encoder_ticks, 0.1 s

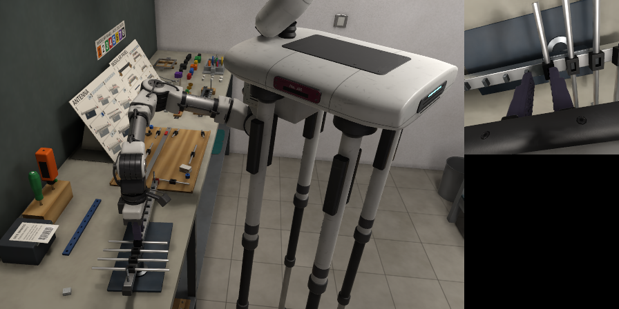R joints -38 103 -95 102 102 -82 95, 252 510 127, -1 1 -100, -68 73 1, 22. Torso joints 678. Base. Camera -475 970 917, 55 -64 -53, -74 -67 4
1620,3224,967,3204,3211,1117,3126,22,678,0,0,2048

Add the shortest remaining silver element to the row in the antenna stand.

1707,3239,1004,3290,3224,1105,3093,26,678,0,0,2048
